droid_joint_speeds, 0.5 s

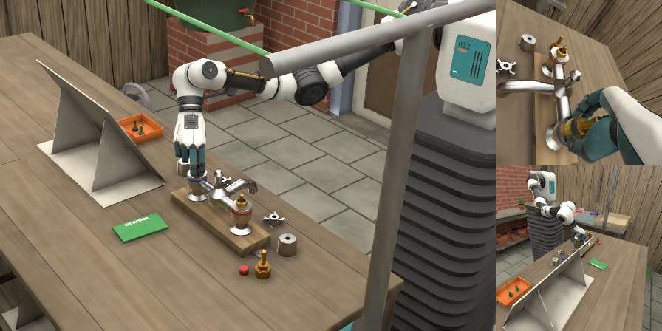R joints 47 32 60 56 -92 -59, 569 -420 119, 0 0 -100, 65 76 -1, 28, tips 15 26 124, 24 68 125, 6 70 125, -10 40 59, -21 40 53. Torso joints 400. Base. Camera 1464 645 949, -61 -60 -51, -71 70 2

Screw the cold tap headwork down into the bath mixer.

[-0.50, -0.15, 0.78, -1.00, 0.39, 1.94, 0.87, 0.002, 0.006, -0.006, 0.000, -0.002, -0.002, 0.000, -0.004, -0.002, 0.000, 0.001, -0.003, -0.001, 0.002, -0.002, 0.000, 0.000, 0.000, 0.000]
